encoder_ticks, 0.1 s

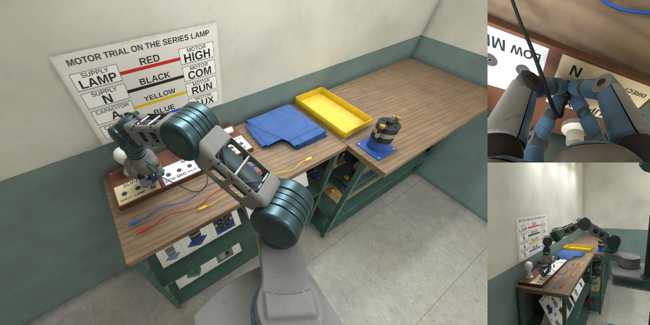R joints 23 -58 51 71 6 51 -42, 655 211 52, 14 1 -99, 31 95 6, 9, tips 0 -14 156, 11 0 157, 0 14 157, -18 0 157. Torso joints 579. Base. Camera 11 129 749, 60 -29 -74, -44 -90 0
2310,1390,2624,2854,2119,2632,1566,9,0,-14,156,11,0,157,0,14,157,-18,0,157,579,0,0,2048

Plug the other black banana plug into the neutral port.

2311,1389,2621,2855,2120,2633,1565,10,0,-18,155,15,0,155,0,15,155,-22,0,156,579,0,0,2048
